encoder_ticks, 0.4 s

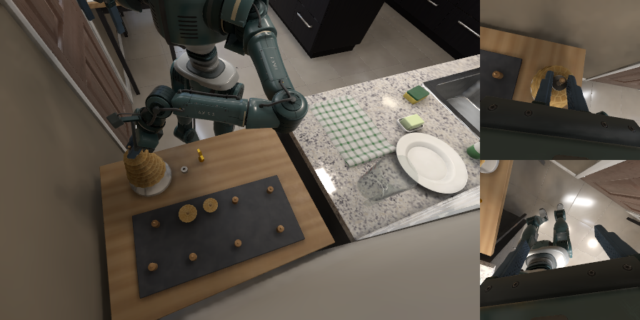R joints -15 134 55 138 -39 77 -110, 234 -169 364, 0 0 -100, 0 -100 0, 110. L joints 78 48 -83 116 64 -57 -150, 495 89 201, 45 -42 -79, -68 -73 0, 23. Torso joints 492. Base. Camera 647 490 758, -45 -17 -88, -47 88 7
1877,3568,2672,3622,1603,2929,796,110,2931,2593,1098,3367,2771,1401,337,23,492,0,0,2048

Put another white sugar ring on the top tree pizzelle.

1877,3568,2672,3622,1603,2929,796,110,2920,2594,1093,3365,2758,1409,338,34,492,0,0,2048
